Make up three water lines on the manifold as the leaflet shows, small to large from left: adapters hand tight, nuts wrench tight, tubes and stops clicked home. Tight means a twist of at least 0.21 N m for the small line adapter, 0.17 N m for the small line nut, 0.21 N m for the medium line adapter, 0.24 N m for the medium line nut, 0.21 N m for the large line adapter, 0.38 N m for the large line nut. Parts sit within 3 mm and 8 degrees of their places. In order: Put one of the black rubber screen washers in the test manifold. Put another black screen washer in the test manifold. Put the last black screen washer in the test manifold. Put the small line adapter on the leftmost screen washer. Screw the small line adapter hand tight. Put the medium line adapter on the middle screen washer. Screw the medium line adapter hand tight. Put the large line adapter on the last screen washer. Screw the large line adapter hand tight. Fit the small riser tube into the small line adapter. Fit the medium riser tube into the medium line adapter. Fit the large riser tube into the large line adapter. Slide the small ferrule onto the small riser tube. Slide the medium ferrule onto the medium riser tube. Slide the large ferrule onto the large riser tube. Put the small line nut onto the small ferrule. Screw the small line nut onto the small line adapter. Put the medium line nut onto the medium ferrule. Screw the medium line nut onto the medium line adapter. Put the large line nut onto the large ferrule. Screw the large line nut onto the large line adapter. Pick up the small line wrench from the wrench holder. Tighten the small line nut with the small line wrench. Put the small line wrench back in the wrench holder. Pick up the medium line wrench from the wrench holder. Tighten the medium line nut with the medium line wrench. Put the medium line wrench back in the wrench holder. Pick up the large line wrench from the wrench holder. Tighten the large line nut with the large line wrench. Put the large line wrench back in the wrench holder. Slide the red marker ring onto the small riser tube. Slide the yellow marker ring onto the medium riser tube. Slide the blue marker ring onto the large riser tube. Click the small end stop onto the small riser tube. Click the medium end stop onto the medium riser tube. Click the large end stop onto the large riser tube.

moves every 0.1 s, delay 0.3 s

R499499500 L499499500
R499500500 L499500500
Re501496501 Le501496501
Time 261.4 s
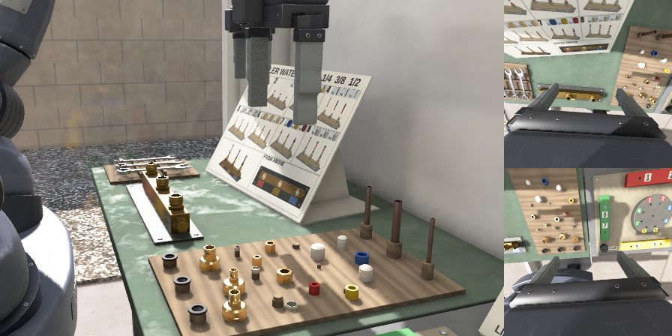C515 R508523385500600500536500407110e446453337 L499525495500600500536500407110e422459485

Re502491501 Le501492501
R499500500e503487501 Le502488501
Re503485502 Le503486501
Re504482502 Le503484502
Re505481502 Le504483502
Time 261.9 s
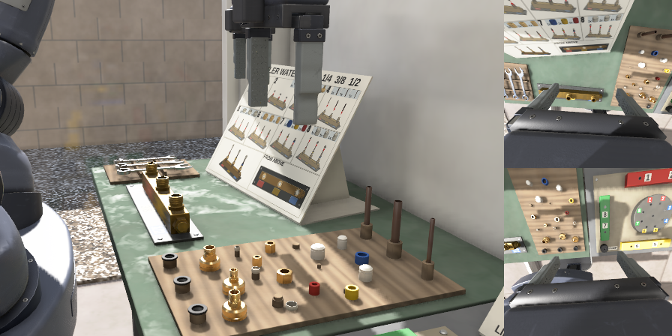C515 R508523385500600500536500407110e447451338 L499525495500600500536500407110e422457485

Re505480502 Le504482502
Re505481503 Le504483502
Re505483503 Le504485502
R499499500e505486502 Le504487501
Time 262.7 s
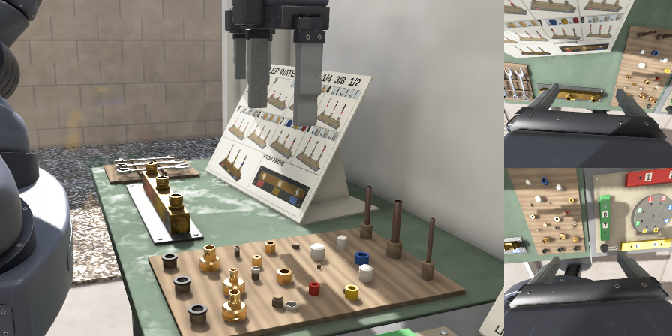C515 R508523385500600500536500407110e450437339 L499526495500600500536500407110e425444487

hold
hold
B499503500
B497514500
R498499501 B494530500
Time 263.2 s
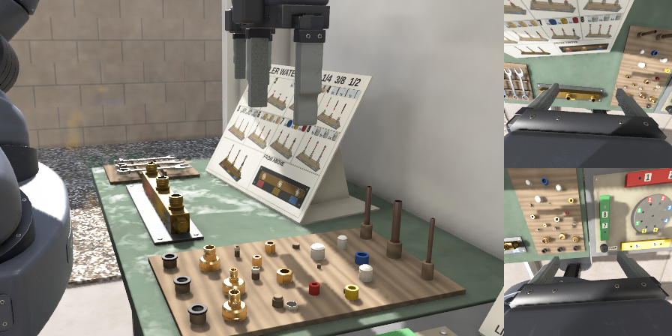C515 R508523384500600500536500407110e451435340 L499525495500600500536500407110e425442487

B492543500
B490550500
B490550499
B491544499
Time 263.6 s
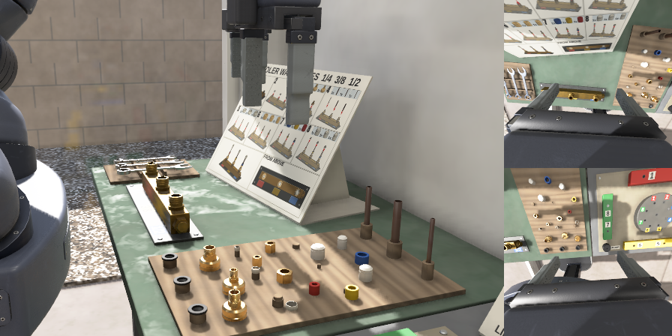C515 R505523389500600500536501407110e447435345 L497525499500600500536500407110e422442492

B494530500
B497516500
hold
hold
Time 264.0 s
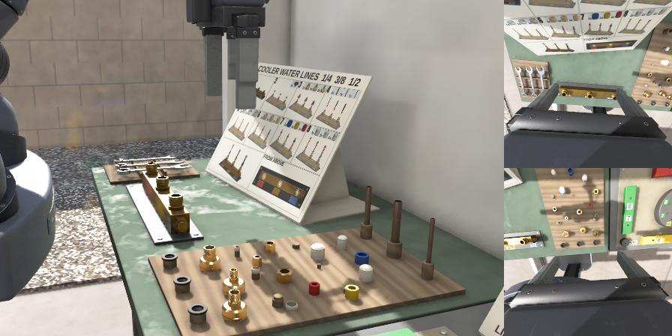C515 R493523408500600500536500407110e436435362 L484525518500600500536500407110e411442510

hold
hold
hold
hold
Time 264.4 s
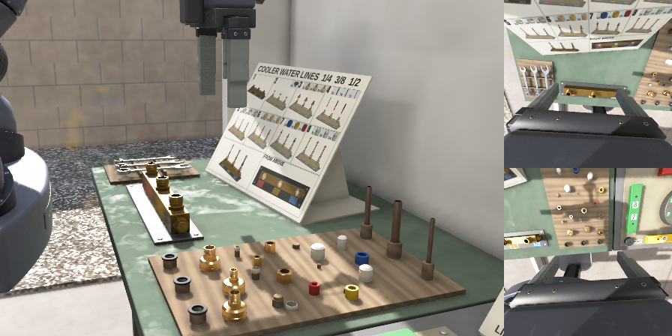C515 R492523410500600500536500407110e434435366 L483525520500600500536500407110e409442513

hold
R498506497500499500500 L494502506500500500460
R497514495500498500500 L487505514500500500460
R496525491500497500500 L477510526500500500460
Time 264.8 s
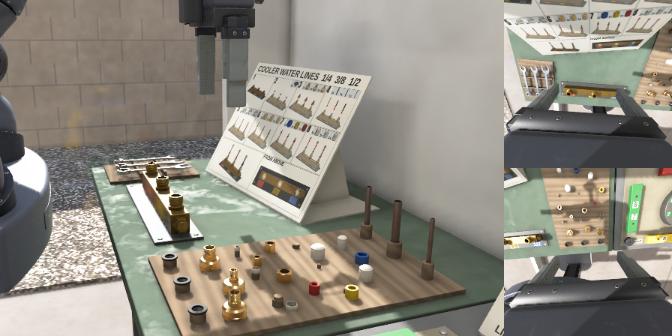C515 R491523411500600500536500407110e434435366 L483525521500600500536500407110e409442513

R494535488500496500500 L470513535
R493543485500495500500 L465516541500500500460
R493546485500494499500 L464517542500500500460
R494546484500494499500 L465516542500500500460
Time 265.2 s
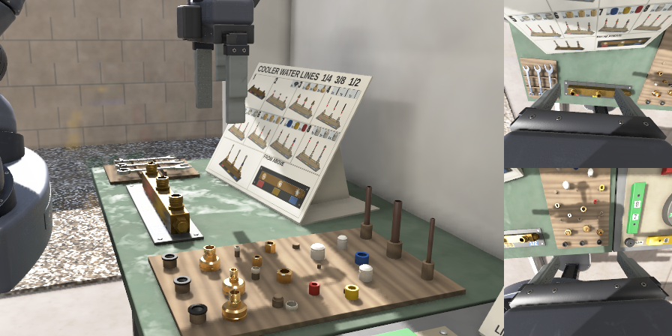C515 R491529409500600500538500408110e435435366 L478528527500600500536500407096e405442515

R493545484500494500500 L465516541500500500471
R493545484500494500500 L465516541
R493544485500494499460 L465516541
R494544485500495500460 L464516543
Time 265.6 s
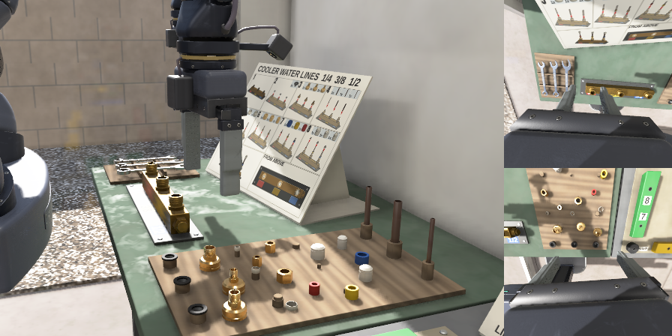C515 R488549402500600500546500411110e442437368 L463535544500600500536500407038e398441520

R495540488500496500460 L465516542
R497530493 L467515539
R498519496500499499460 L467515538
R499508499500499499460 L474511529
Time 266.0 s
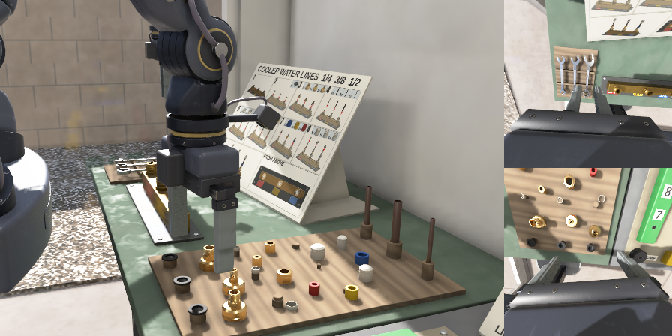C515 R486568396499600500553500415110e455442372 L448542563500600499536499407024e393443524

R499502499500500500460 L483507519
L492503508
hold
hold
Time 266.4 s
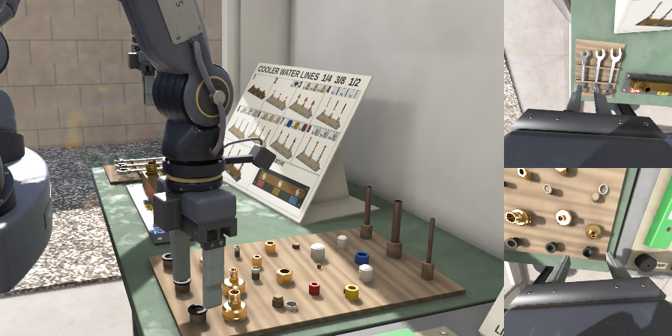C515 R485578394500600500556500417061e463446375 L435549578500600499536499407024e391446530

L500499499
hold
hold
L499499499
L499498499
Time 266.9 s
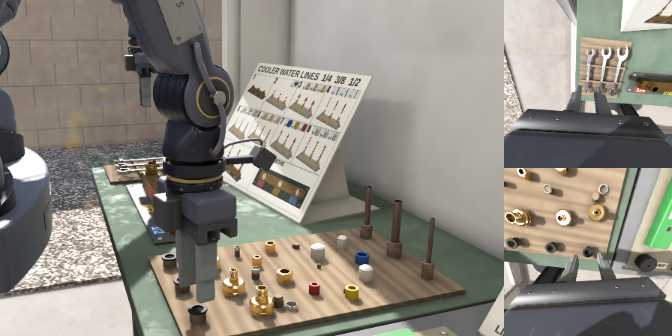C515 R485578394500600500555500417036e463446375 L433550580500600500536500407024e391447531

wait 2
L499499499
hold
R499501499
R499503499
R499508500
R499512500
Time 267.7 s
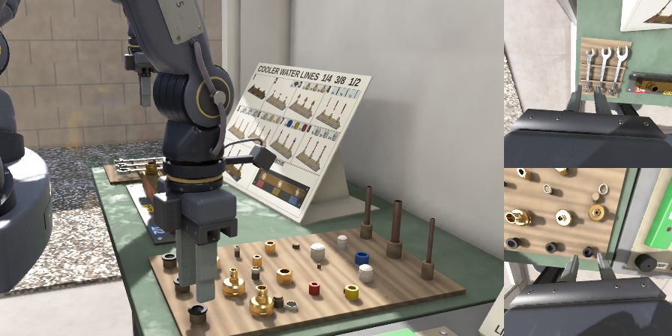C515 R485578394500600500555500417036e463446375 L433549580500600500536500407024e391447531

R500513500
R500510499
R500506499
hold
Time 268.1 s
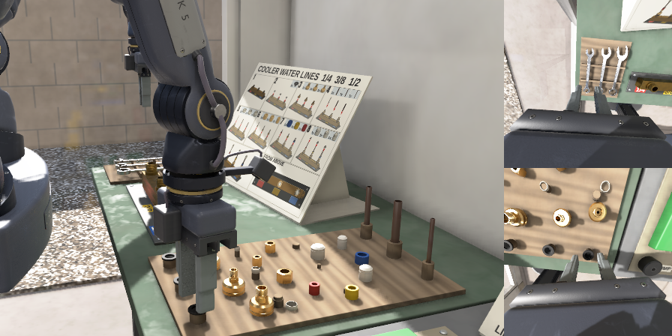C515 R485582394499600500555500417036e466448377 L433549580500600500536500407024e391447531

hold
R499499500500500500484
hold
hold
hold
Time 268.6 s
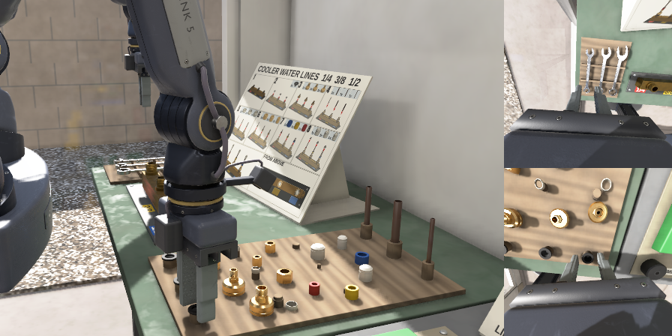C515 R485584394500600500555500417036e469450379 L433549580500600500536500407024e391447530

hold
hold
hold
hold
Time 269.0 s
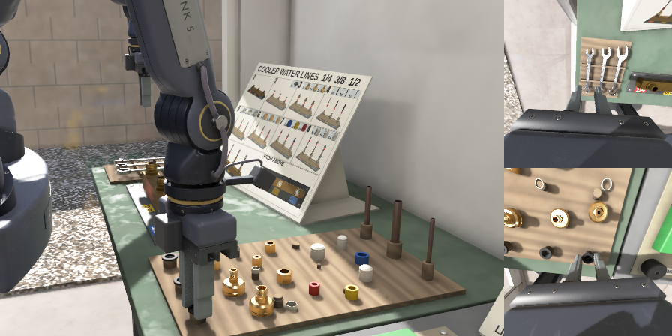C515 R485584394499600500555500417022e469450379 L433549580500600500536500407024e391447531

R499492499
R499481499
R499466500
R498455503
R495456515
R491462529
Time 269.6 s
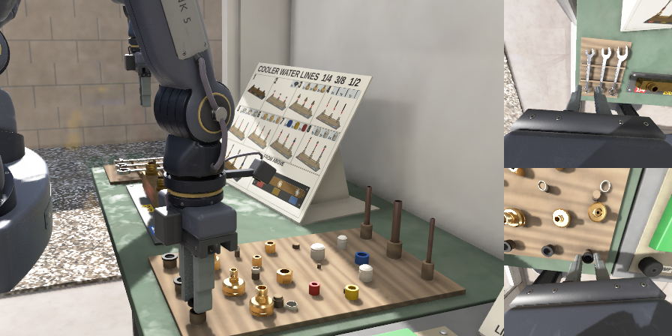C515 R485580394500600500555500417022e465448376 L433550580500600500536500407024e391447531

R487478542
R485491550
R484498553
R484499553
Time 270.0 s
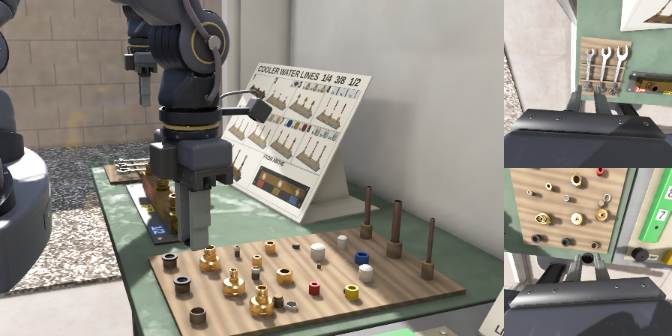C515 R483563400500600500555500417022e450439371 L432549580500600500536500407024e391447531

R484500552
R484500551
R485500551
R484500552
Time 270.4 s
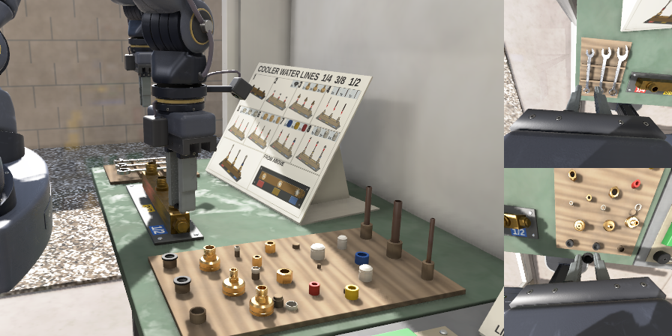C515 R477560422500600499555500417022e452439382 L433550580500600500536500407024e391447531

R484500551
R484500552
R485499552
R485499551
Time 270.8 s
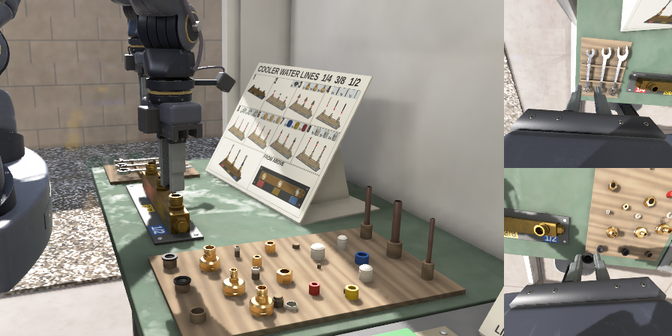C515 R470560445500600499555500417022e455441398 L433550580500600500536500407024e391447530

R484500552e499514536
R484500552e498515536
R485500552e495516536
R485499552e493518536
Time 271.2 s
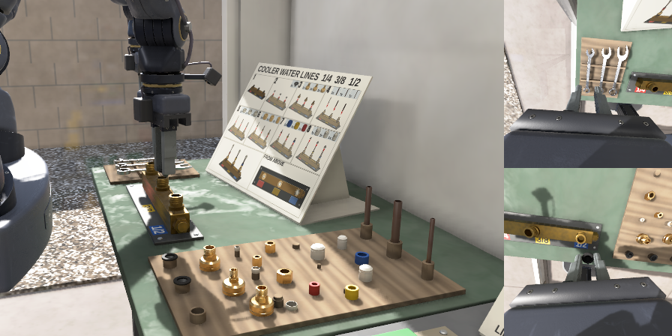C515 R463560468499600499555500417022e454445415 L433550580500600500536500407024e391447530

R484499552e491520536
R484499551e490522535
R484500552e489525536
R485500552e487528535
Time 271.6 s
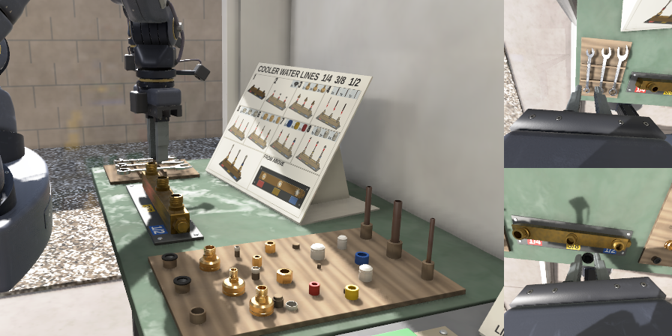C515 R457561491499600499555500417022e452452431 L433550580500600500536500407024e391447530

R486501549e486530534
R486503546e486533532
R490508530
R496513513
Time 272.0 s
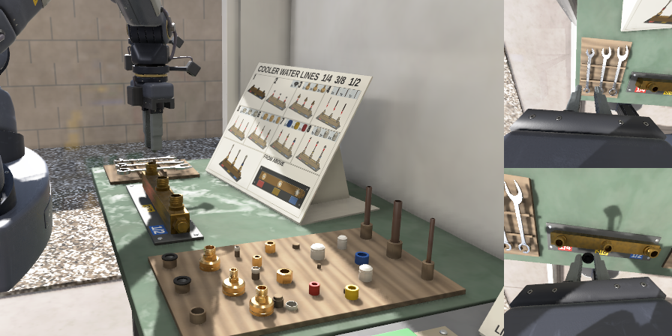C515 R450561513499600499555500417022e447463446 L433550580500600500536500407024e391447530

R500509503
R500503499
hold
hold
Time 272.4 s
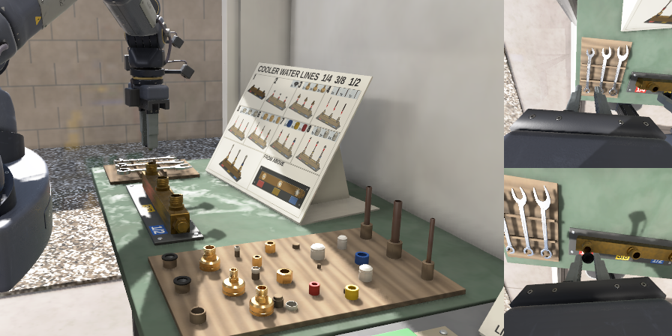C515 R445564527499600499555500417022e442474456 L433550580500600500536500407024e391447530

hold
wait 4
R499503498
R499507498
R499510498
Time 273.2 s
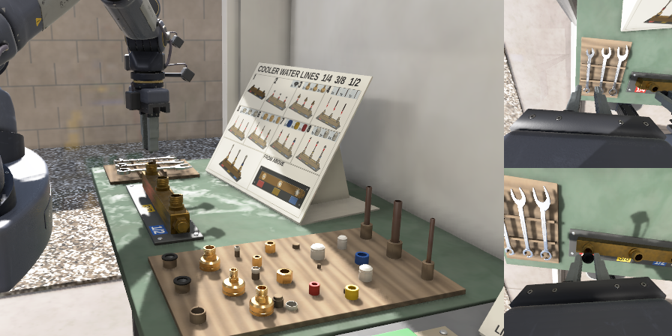C515 R446565527499600500555500417022e443474456 L433550580500600500536500407024e391447530

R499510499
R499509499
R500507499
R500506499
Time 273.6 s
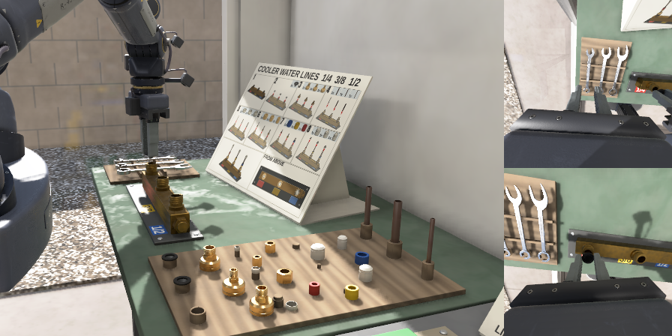C515 R445569527499600500555500417022e443475456 L433550580500600500536500407024e391447530

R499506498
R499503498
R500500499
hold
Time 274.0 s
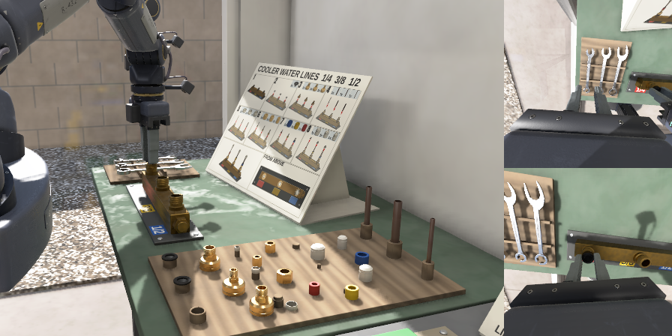C515 R445572527499600500555500417022e443477457 L433550580500600500536500407024e391447530

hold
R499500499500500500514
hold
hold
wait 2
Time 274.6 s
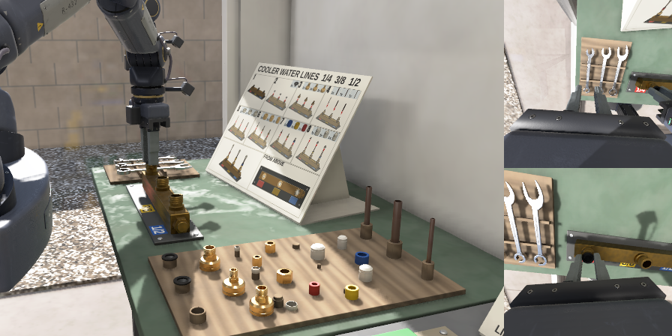C515 R445573527499600500555500417022e443477458 L433550580500600500536500407024e391447530

hold
R500490497
R501483493
R505481478501499499500
R510485461500498500500
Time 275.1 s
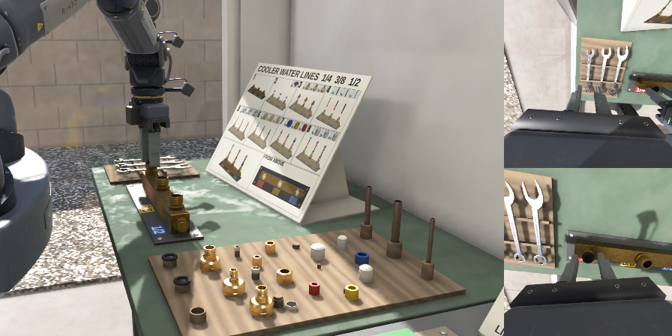C515 R445573527499600499555500417036e443478458 L433550580500600500536500407024e391447530

R513492450500498500500
R514500447
R514503446500499500500
R514503445500498500500
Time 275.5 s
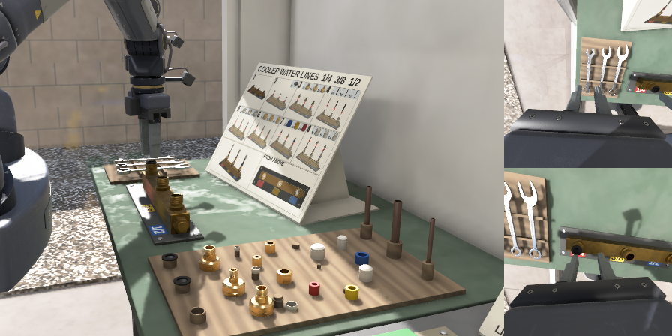C515 R448566518500600500556500417036e445468450 L432550580500600499536500407024e391447530

R514503445e515482468
R514503446499499500500e514485468
R514503445499499500500
R514503446
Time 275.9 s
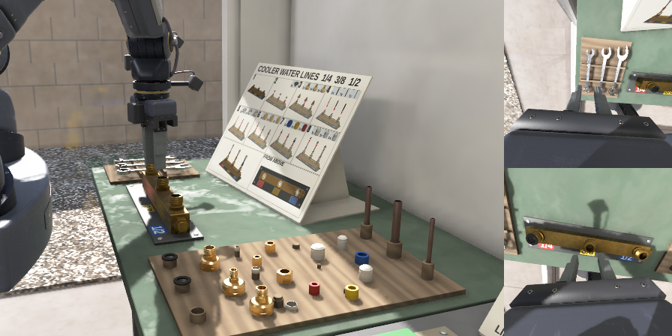C515 R454567496500600501558501419036e451456436 L433550580500600499536500407024e391447530

R514503446500499500500
R514504444500498500500
R514503446
R514503445499499500500
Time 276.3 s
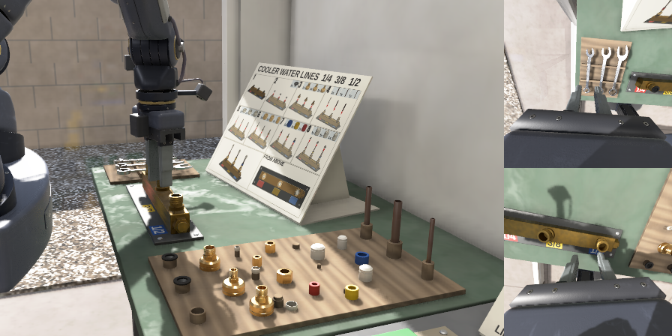C515 R461569473500600500560500420036e456450423 L433550580500600499536500407024e391447530

R514504445499498500500
R514504446
R514503446500499500500
R514503446500499500500
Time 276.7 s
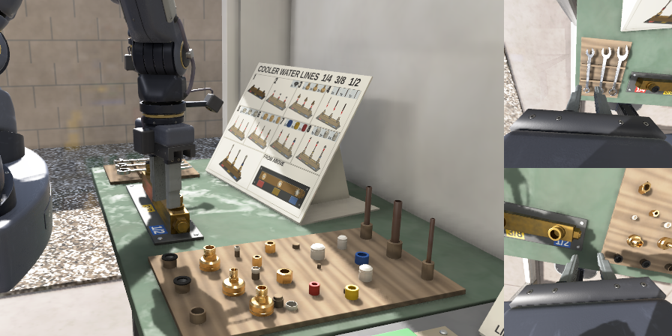C515 R467570450500600500561500421036e459446408 L433550580500600499536500407024e391447530

R514505447500499500500
R513507451500499500500
R508511466
R503514485
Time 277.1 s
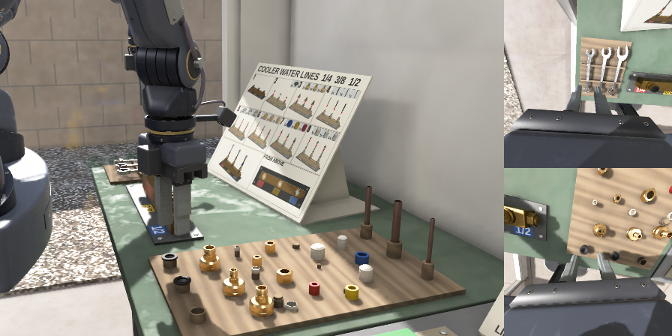C515 R474572427500600500563500422036e461444393 L433550580500600499536500407024e391447531

R500510496
R500503499
hold
hold
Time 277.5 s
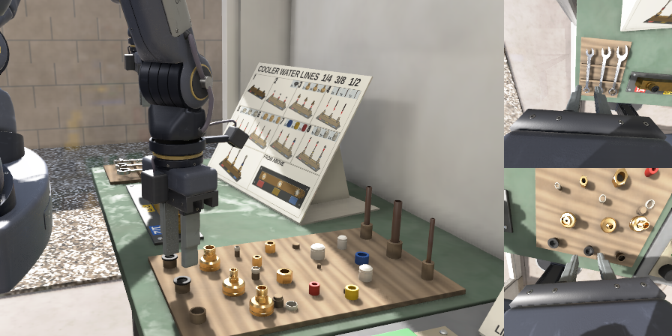C515 R478577412499600500564501423036e464446386 L433549580500600500536500407024e391447531

R500502500
R500505500
R500510499
R499514499
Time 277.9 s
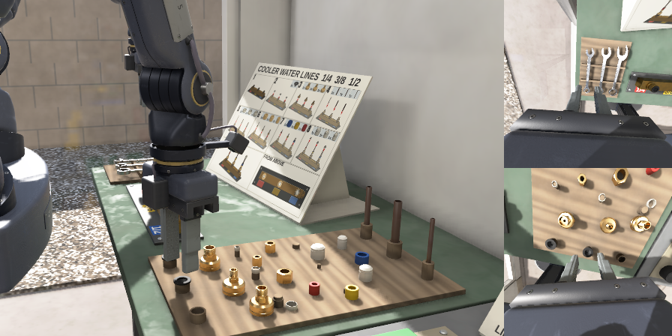C515 R478578412500600500564500423036e464446387 L433549580500600500536500407024e391447530

R499512499
R500508500
hold
hold
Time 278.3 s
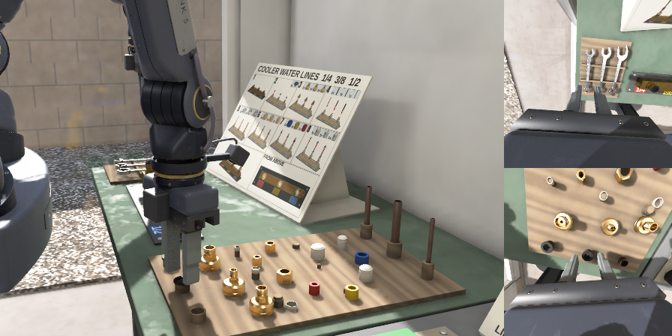C515 R478583412499600500564500423036e467449390 L433550580500600500536500407024e391447530

hold
R499500499500499500484
hold
hold
hold
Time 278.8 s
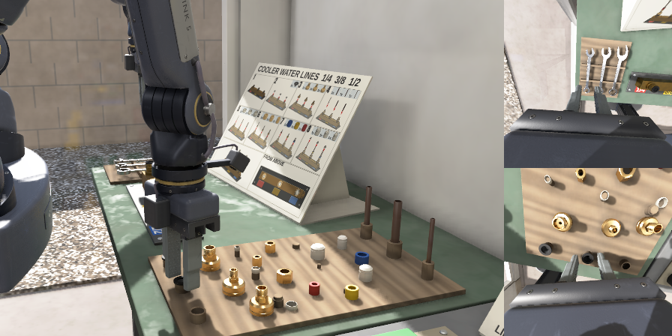C515 R478584412500600500564500423036e469450393 L433550580500600500536500407024e391447530

hold
hold
hold
hold
